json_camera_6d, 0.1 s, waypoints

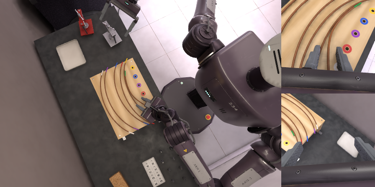R -111 -290 730, -55 67 50, -83 -47 -29, 110. L 3 46 840, -56 -27 78, 58 -80 14, 33. Camera 983, -1 -17 -98
{"right": {"position": [-0.111, -0.290, 0.730], "rotation": [-0.043, 0.574, -0.818, -0.831, -0.475, -0.289], "gripper": 0.110}, "left": {"position": [0.003, 0.046, 0.840], "rotation": [-0.591, -0.535, -0.604, 0.581, -0.801, 0.141], "gripper": 0.033}}

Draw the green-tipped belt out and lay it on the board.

{"right": {"position": [-0.111, -0.290, 0.730], "rotation": [-0.043, 0.574, -0.818, -0.831, -0.475, -0.290], "gripper": 0.110}, "left": {"position": [0.002, 0.046, 0.841], "rotation": [-0.588, -0.540, -0.602, 0.588, -0.796, 0.140], "gripper": 0.000}}
